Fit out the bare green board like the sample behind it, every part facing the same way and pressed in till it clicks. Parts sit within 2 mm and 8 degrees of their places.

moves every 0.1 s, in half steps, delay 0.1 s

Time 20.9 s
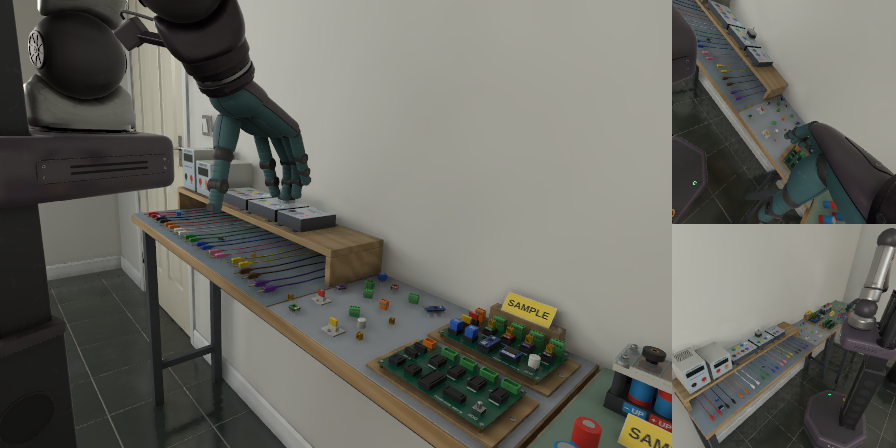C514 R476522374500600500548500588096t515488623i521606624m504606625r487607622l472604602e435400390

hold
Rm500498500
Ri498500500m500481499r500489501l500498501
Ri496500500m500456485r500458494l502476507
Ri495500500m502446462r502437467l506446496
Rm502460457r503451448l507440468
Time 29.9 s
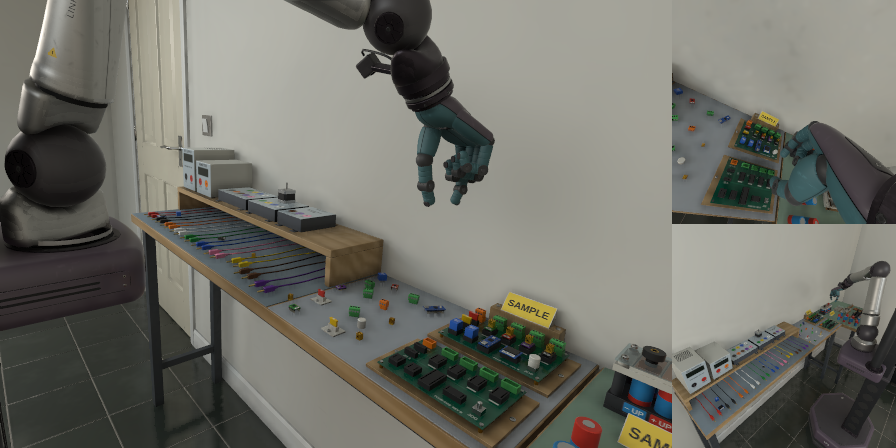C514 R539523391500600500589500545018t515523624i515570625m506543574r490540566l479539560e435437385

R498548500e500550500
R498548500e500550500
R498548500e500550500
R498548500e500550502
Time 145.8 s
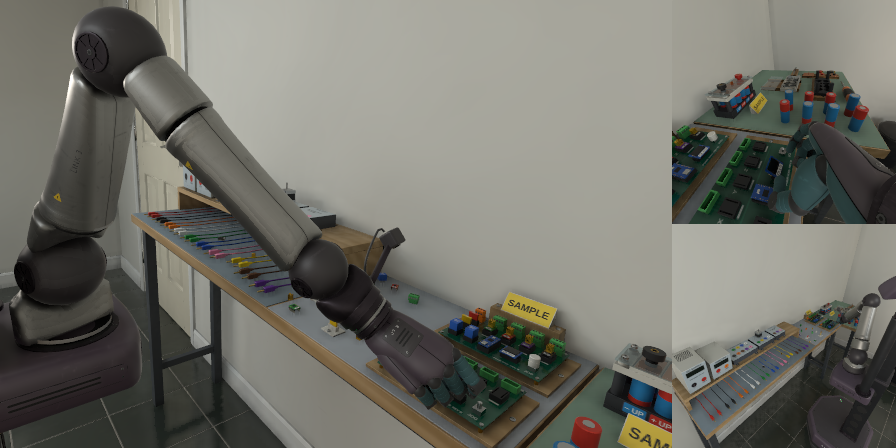C514 R544581371553577535560496420022t517521607i516573608m506543574r490540566l478539559e436483381

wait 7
R500498500
hold
hold
hold
hold
hold
hold
R504504504502496504500t500502499i501498499
R509508507505494507500t500506498i501494498m500500498r500500498l501500499
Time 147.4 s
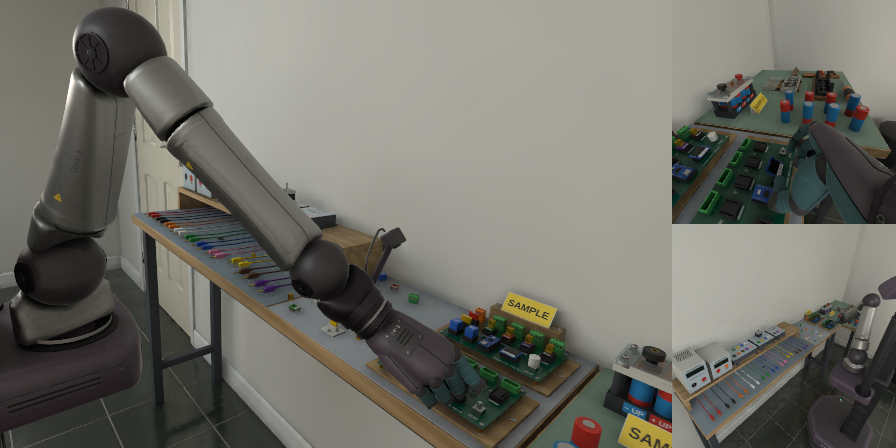C514 R544581371552577535560496420022t517521607i516573608m506543574r490540566l478539559e436483381

R511512507505494507500t500503499i500497499m500500499r500500499l501500500
R509512507504494504500t500499501i500501501m500500501r500500501l500500501
R505510507502496502500m500500501r500500501
R505508507
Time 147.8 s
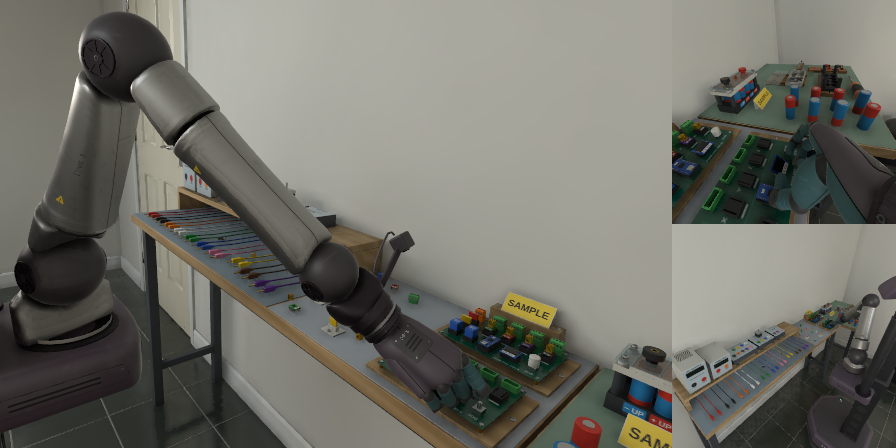C514 R546583373548578539563500422018t517524606i517570607m506543574r490540566l479539559e438484380

R504508504
R504506504
hold
hold
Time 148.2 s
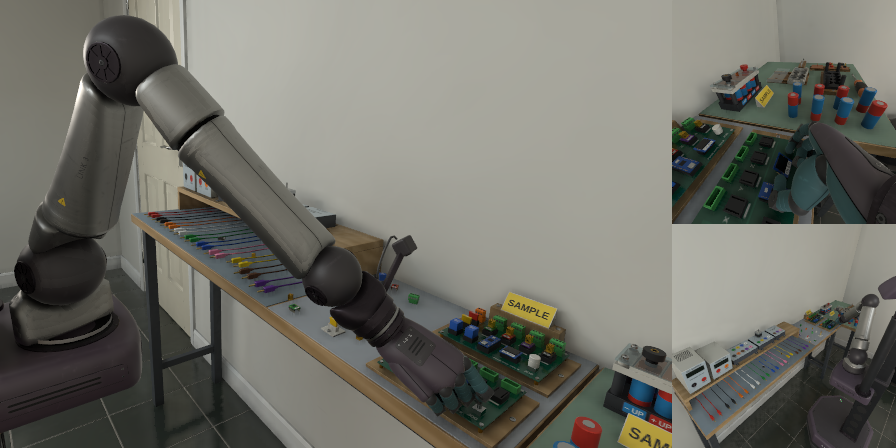C514 R547585374548578540563501423020t517523607i517571608m506543574r490540566l478539560e440485379

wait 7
Rt500505500i500495500
hold
Ri500495500
Ri501495500
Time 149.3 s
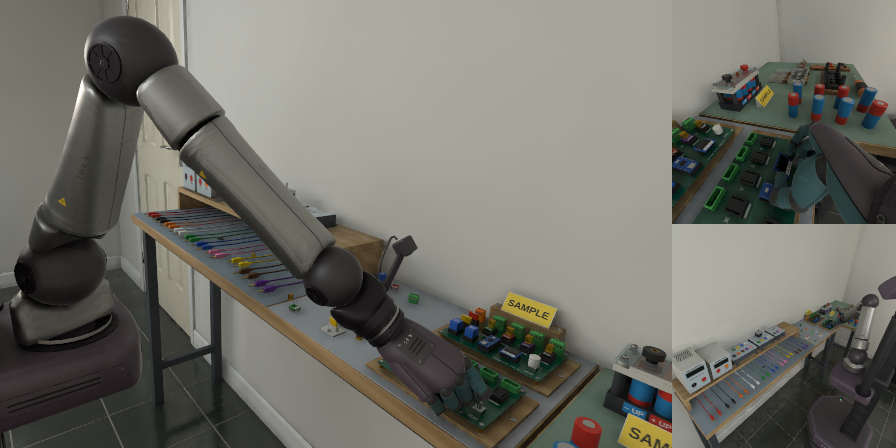C514 R547585374548578540563501423013t517527607i517567608m506543574r490540566l478539560e440485379

Rt501501500i501495500
Rt500498499i500499499
Rt500501498i500498498m500500499r500500499l501500499
Rt500504498i500497498m500500497r500500497l501500497
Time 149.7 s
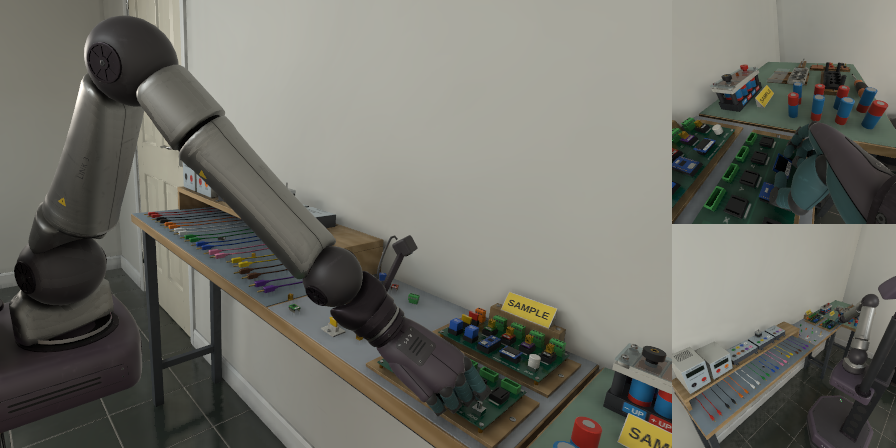C514 R547585374548578540563501423013t517526607i518564608m506543574r490540566l478539560e440485379

hold
Rt500504499i501495499m500500497r500500497l501500497
Ri501494498m500500497r500500497
Rm500500497l500500498
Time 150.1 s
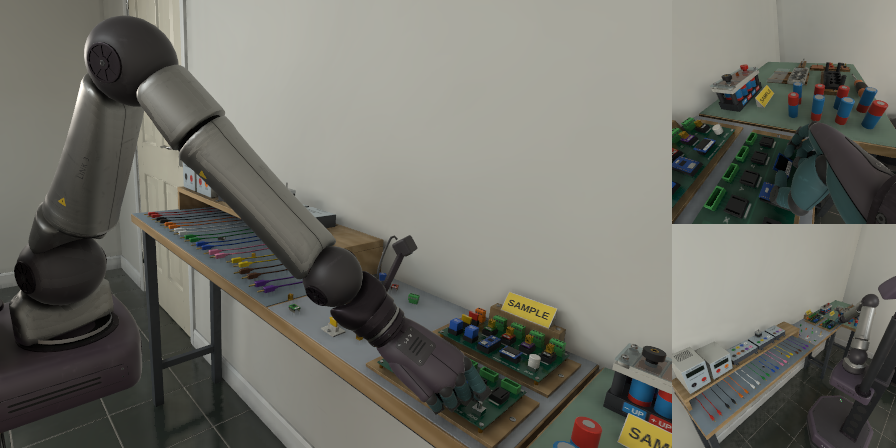C514 R547585374548578540563501423012t517527607i518565608m506543570r490540562l479539556e440485379

Rt500504498m500500497r500500497l500500498
hold
Rm500500497r500501497l500501498
hold
Rm500500497r500501498l500501498
R498496500
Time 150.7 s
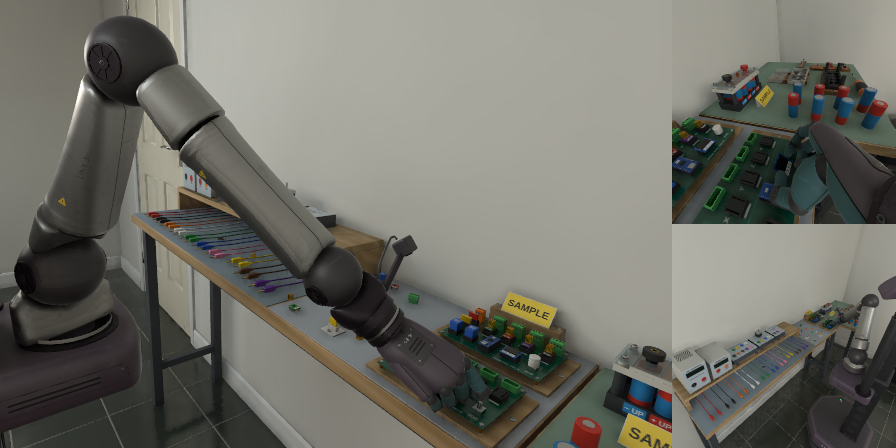C514 R547585374548578540563501423012t518527607i518565608m506543566r490541558l479540553e440485379

R498494500
R498490500m500501499r499501499l500501499
R500486500
R500484500
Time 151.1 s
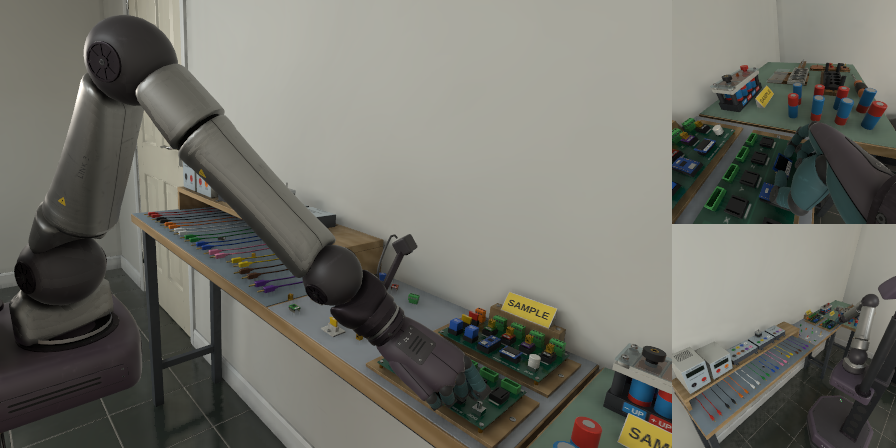C514 R547584374548578540563501423012t518527607i518565608m506544563r490541557l478541552e439485380

R498482502m500501499r500501499
R498482500
R498484500
R498488500
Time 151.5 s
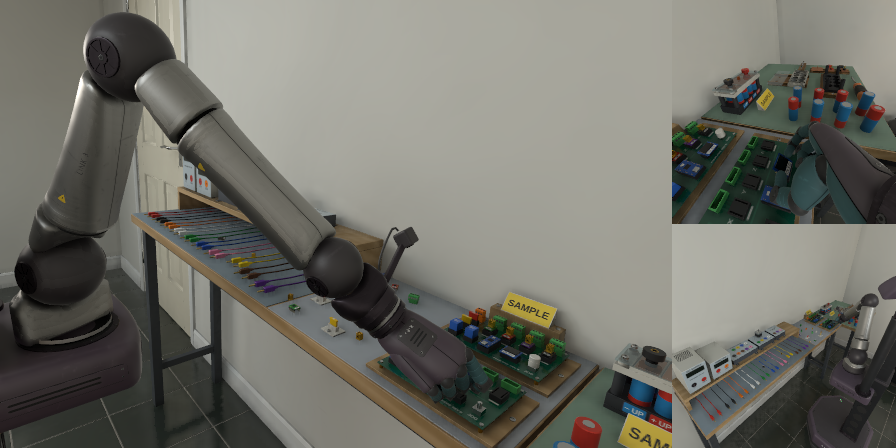C514 R547582374548578540563501423013t518527607i518565608m506545562r490542556l478542551e438484382

R498492500
hold
hold
hold
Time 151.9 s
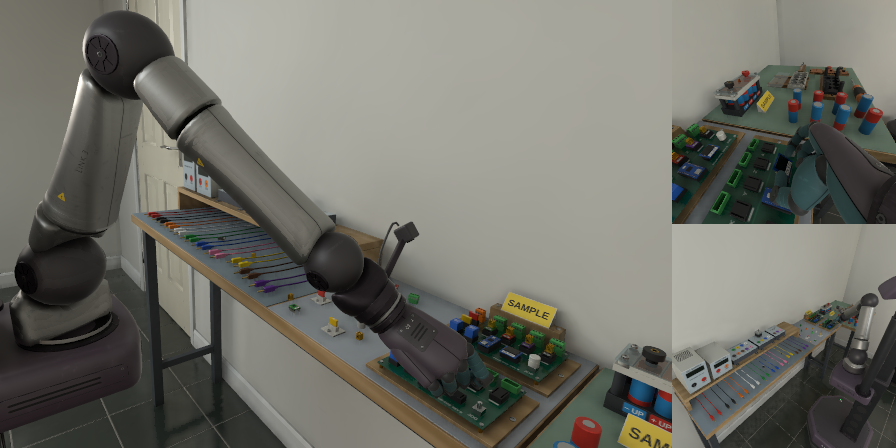C514 R547580373548578540563501422013t518527607i518565608m506545562r490543556l478542551e438483383

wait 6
R492500521495500506500
R486498541491500511500
R480496558488498515500
R480494560487498515500
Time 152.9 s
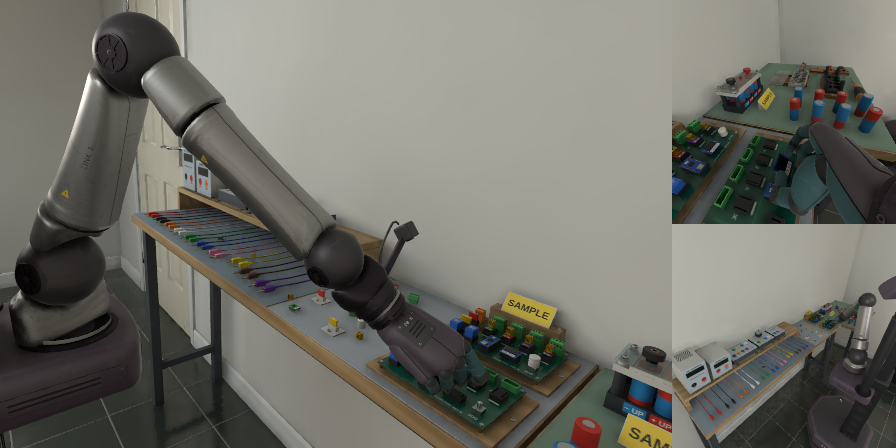C514 R546581376545581538563501423013t518527607i518565608m506545562r490543556l478542551e438482389

R480496560486498515500
R480496562486498515500e492510624
R480498562487498515500e487514613
R477498566484500517500e482516605
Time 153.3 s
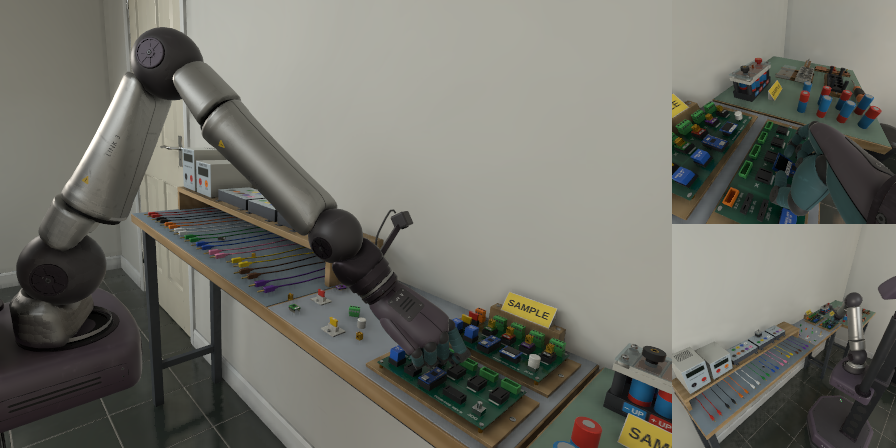C514 R543580387537587532564501423013t518527607i518565608m506545562r490543556l478542551e438482412

R472500586480498522500e473524616
R465502607475498528500e463534631
R462508619473496530500
R464516617473496528500
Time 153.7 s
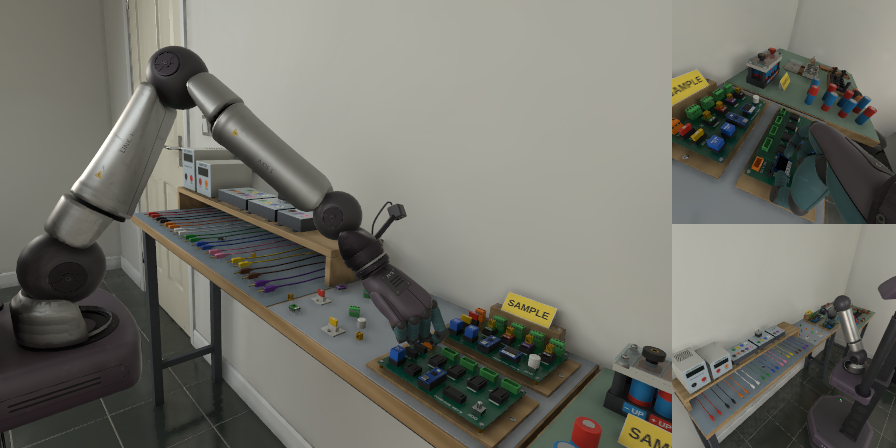C514 R538581401525594522565501424013t518527607i518565608m506545562r490543556l478542551e434486432

R468528597480498524500
R475536574484498519500
R483536547491498513500
R492530525
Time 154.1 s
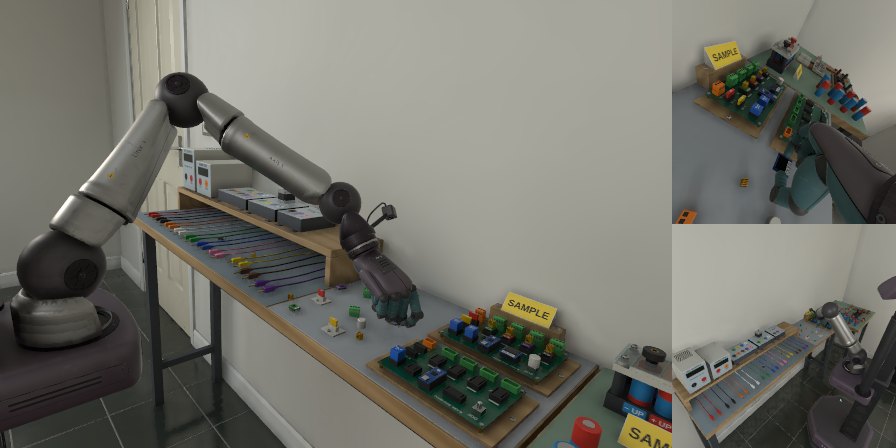C514 R531586419510599509566500425013t518527607i518565608m506545562r490543556l478542551e429494450

R497520512t499503498
R498512504
R498508500
hold
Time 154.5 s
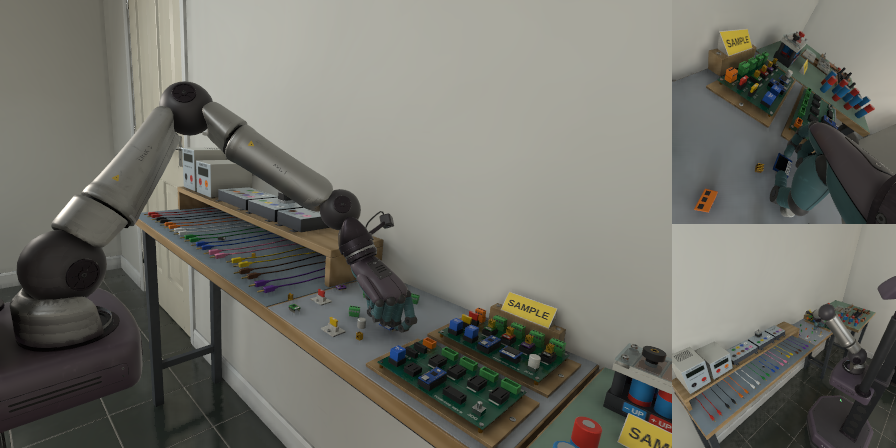C514 R530590422507599507567501425013t517527607i518565608m506545562r490543556l478542551e429497453

R500504498
hold
R500502498
hold
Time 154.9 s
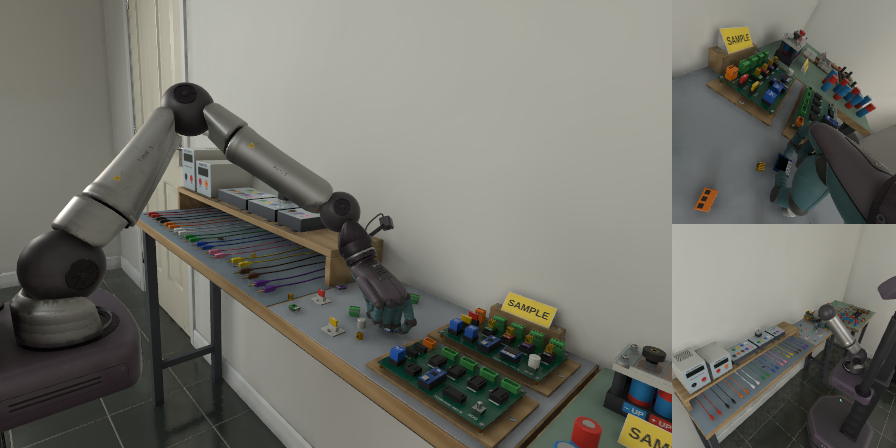C514 R530591422507599507567501425013t517527607i518565608m506545562r490543556l478542551e430497453

R498502498
hold
hold
hold
hold
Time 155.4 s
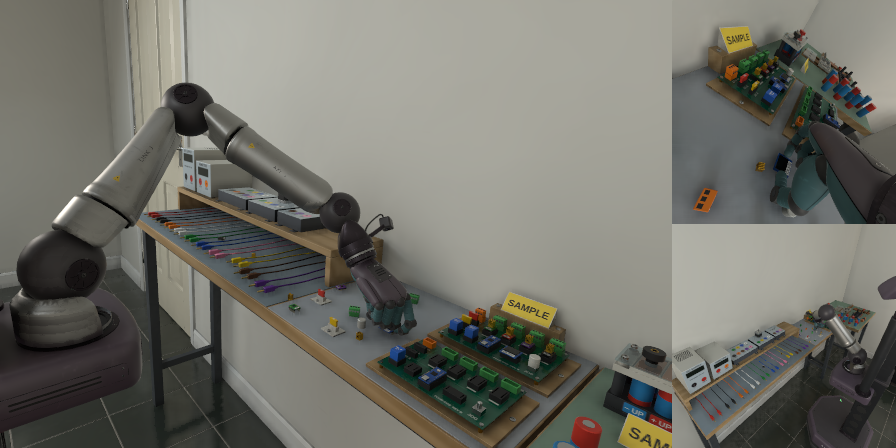C514 R530591422507599507567501425013t517527607i518565608m506545562r490543556l478542551e430497453

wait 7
R500500500
Ri501495498
Rt500501499i501498499
Rt500499500i500501500
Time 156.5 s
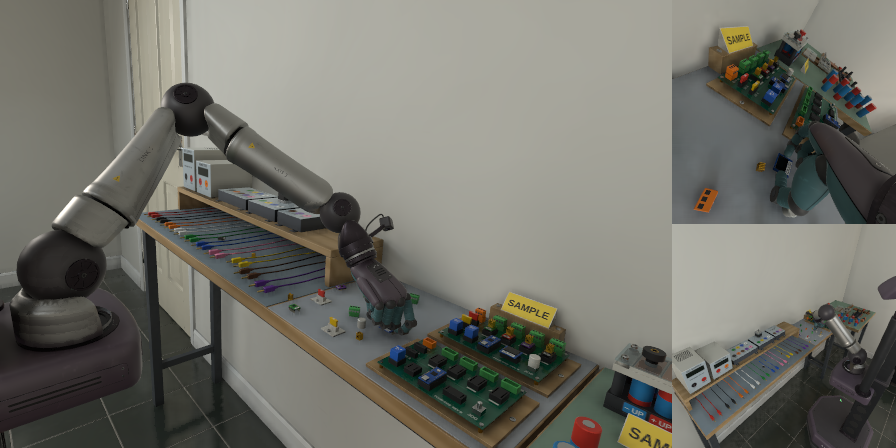C514 R530591422507599507567501425013t517527607i518565608m506545562r490543556l478542551e430497453

Rt499496500i499503500
R498498498t499494501i499505500
Rt500497500i499505500m500499503r500499502l500499502
Rm500498507r500499504l501498503
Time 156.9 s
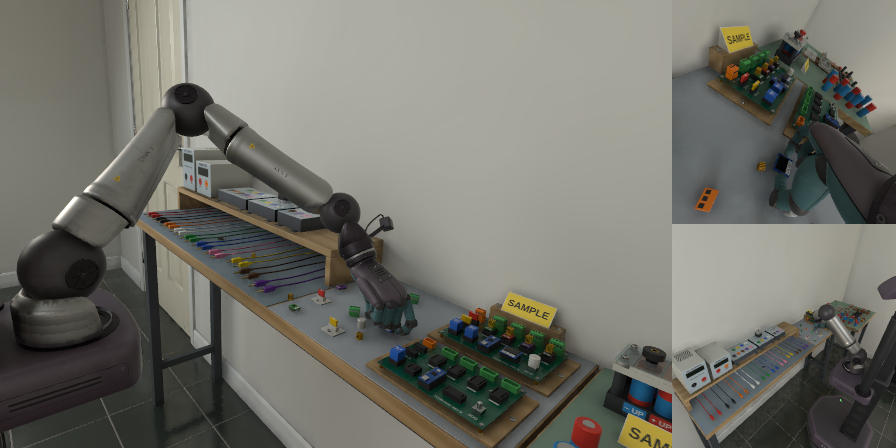C514 R530591422507599507567501425019t516523607i517569608m506545562r490542556l478542551e430497453

Rm500499508r500497505l501498505
Rm500499507r500499506l500499503
Rm500500505
Rr500501503l500500502
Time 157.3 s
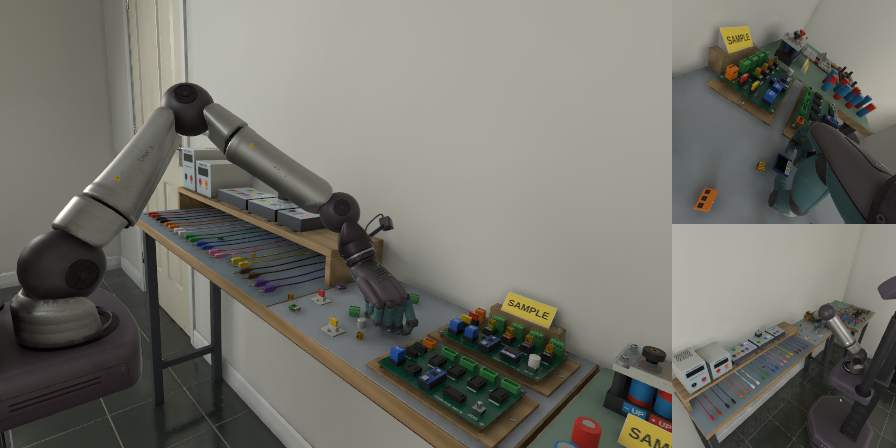C514 R530591422507599507567501426019t517523607i517571608m506543572r490540562l478540556e430497453

R500496498498500504500r500500502
R498494500495502508500r500500502
R498492500493502509500m500500501l500500502
R498492500493500509500r500500501
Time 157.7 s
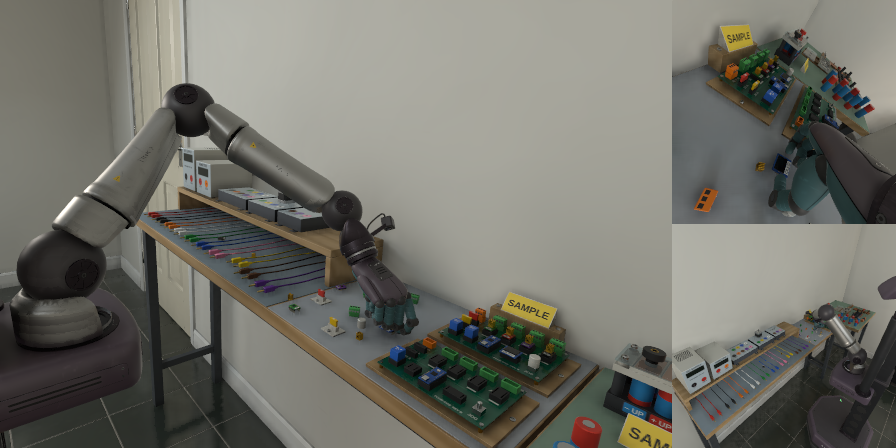C514 R530590422504600506566501425019t517523607i517571608m506543574r490540565l478539558e430498453

R498494498495500506500l501500501
Rl501500501
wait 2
Rt501505500i501494500
hold
